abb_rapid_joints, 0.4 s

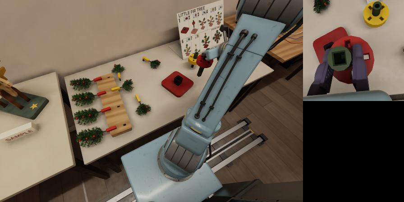R joints 59 22 -5 119 66 54 39, 398 -380 248, 77 -1 -64, 0 -100 1, 27. Torso joints 423. Base. Camera 3 153 698, 49 -25 -83, -46 -89 0
MoveAbsJ [59.3,22.2,-5.0,118.5,65.9,53.7,38.7], vmax, fine, tool0;
g_MoveTo 26.6;
Set_torso [423.2];
Set_base [0.0,0.0,0.0];

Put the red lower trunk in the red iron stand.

MoveAbsJ [53.2,21.7,-0.4,120.7,63.0,55.1,35.4], vmax, fine, tool0;
g_MoveTo 0.0;
